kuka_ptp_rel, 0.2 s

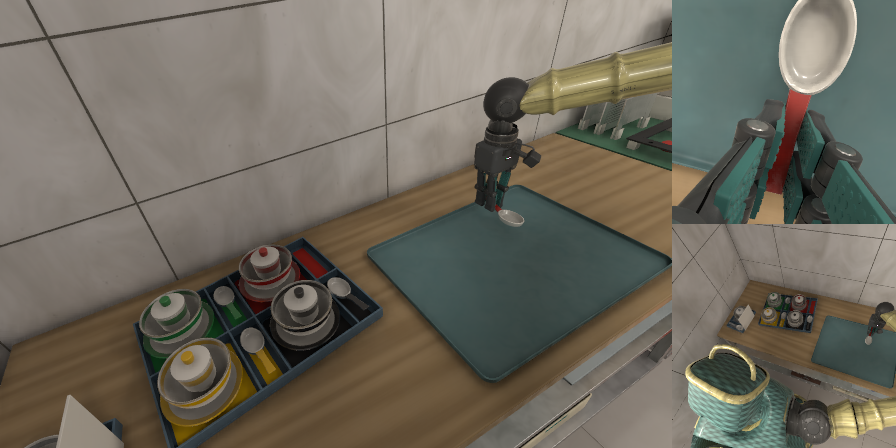R joints 113 73 54 105 93 75 -141, 667 -509 73, 0 0 -100, 16 99 0, 12. Torso joints 675. Base. Camera 299 162 559, 68 -43 -59, -60 -79 -11

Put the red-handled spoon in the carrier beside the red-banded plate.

PTP_REL {A1 0.54, A2 -1.48, A3 0.34, A4 0.41, A5 0.82, A6 0.37, A7 6.14}
GRIP(0.0)
